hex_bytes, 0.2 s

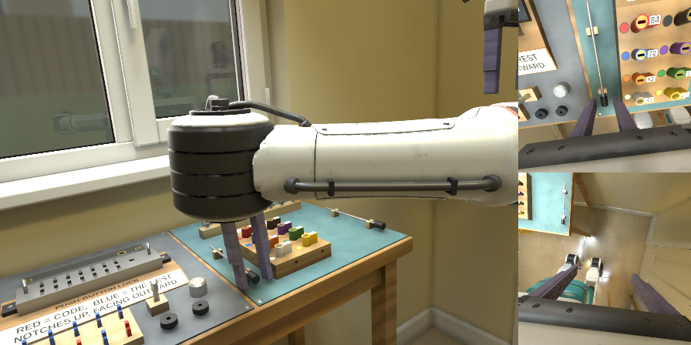R 510 29 740, 0 100 0, 84 0 55, 128. L -35 303 542, 11 98 -17, 84 0 55, 39. Base. Camera 1174, -2 22 98, 100 9 0

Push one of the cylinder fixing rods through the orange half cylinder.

8008008008008008000008008008007FC7FF7E5FFF800800800
